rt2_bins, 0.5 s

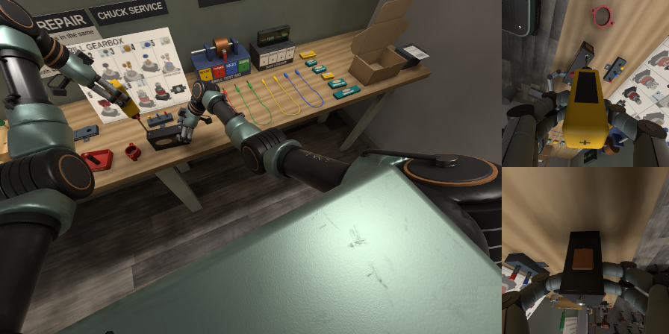R 688 10 56, 20 59 -78, -97 22 -8, 36, tips 0 -29 129, 12 25 131, -12 25 130. L 707 118 268, 13 -36 -92, 95 32 0, 36, tips 0 27 145, 12 -26 146, -12 -25 146. Base. Camera 113 -29 651, 44 -22 -87, -45 -89 0

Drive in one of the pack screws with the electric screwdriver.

0 128 128 128 128 128 128 212 128 128 128 128 128 128 128 128 128 128 128 128 128 128 128 213 128 128 128 128 128 128 128 128 128 128 128 128
